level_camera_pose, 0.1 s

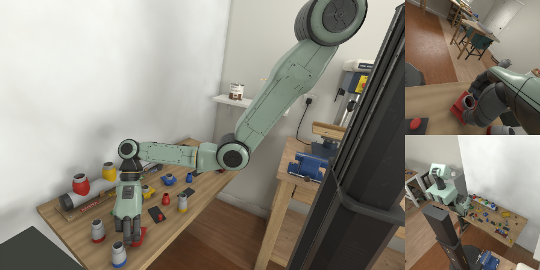R -171 555 467, 0 100 0, 17 0 -99, 47, tips 20 23 148, 31 89 150, 8 89 149, -14 48 79. Base. Camera 610, 4 38 92, 99 -10 0
R457639367500600500517500401047t500500500i500500500m500500500r500500500 B500500500

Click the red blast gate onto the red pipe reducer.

Rt500499500i500501500m500501500
